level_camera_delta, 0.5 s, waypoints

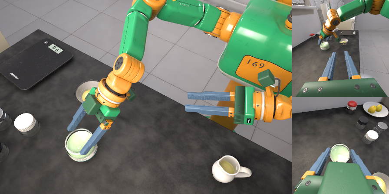R -157 503 230, -57 72 -39, -57 0 82, 67. L 125 428 295, -91 31 26, 28 0 96, 28. Camera 577, 2 81 58, 100 -3 0

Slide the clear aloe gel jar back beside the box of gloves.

R490505496500500501485 L500500500500500500500
